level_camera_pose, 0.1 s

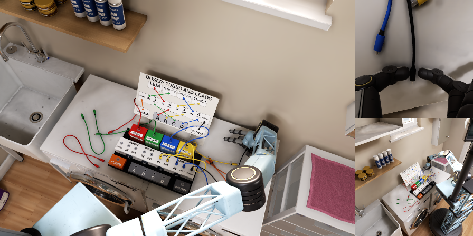R 456 1397 572, -6 100 7, -81 -9 58, 14, tips 0 -20 157, 30 125 156, 0 18 160, -30 125 157. Base. Camera 1401, 4 88 48, 100 -5 0
R614849393494600507419491558014t500500500i500500500m500500500r500500500 B500500500

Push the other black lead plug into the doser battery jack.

R614849393494600507419491558013t500501501m500498500r500499500
